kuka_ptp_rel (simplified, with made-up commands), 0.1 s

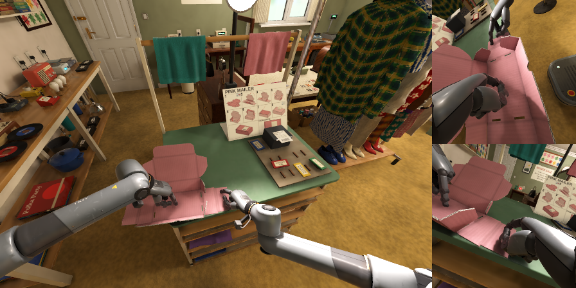R joints 4 53 -58 113 -19 -31 91, 446 -91 793, 14 37 -92, 97 12 20, 0, tips 35 77 95, 30 112 120, 6 40 65, -13 38 60. L joints 26 60 -50 118 60 -67 -9, 455 186 834, -15 29 -94, -42 85 33, 0, tips 35 -77 94, 29 -110 122, 6 -40 65, -13 -38 60. Torso joints 694. Base. Head -6 43. Camera 127 -8 1455, 73 -7 -68, -10 -100 0

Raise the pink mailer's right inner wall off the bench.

L: SET_index({index_x 0.0, index_y -0.5, index_z -1.5})
